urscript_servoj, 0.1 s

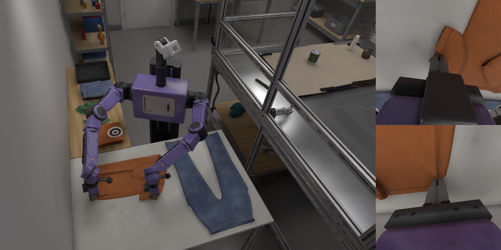R joints 103 14 43 42 103 85 -127, 681 -240 15, 5 -7 -100, 86 51 0, 5. L joints 98 8 67 53 -42 -92 4, 626 68 15, 0 0 -100, -90 -44 0, 5. Torso joints 624. Base. Camera 1378 251 1329, -71 -3 -70, -12 99 7
servoj([1.7966, 0.2423, 0.7533, 0.7413, 1.7926, 1.4828, -2.2171]) # right
rq_move(242) # right
servoj([1.7044, 0.1450, 1.1636, 0.9219, -0.7410, -1.6128, 0.0728]) # left
rq_move(243) # left
set_torso([0.624])
set_base([0.000, 0.000, 0.0000])

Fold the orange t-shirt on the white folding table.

servoj([1.8047, 0.2469, 0.7521, 0.7515, 1.7911, 1.4857, -2.2154]) # right
rq_move(239) # right
servoj([1.7283, 0.1495, 1.1652, 0.9379, -0.7190, -1.6351, 0.0885]) # left
rq_move(239) # left
set_base([0.000, 0.000, 0.0004])
